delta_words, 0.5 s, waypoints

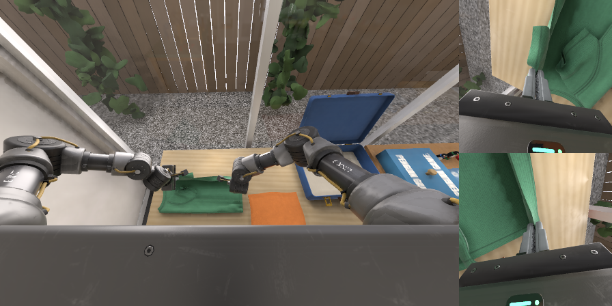R 40 788 324, 0 88 48, -3 -48 88, 4. L -271 726 309, 0 91 42, 3 42 -91, 4. Base. Head 0 58. Camera 839, 0 85 53, 100 0 0

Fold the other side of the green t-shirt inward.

R down 7 near 9 tipaway 8 close 4 L right 1 down 19 near 32 tipaway 8 open 2 B500500500
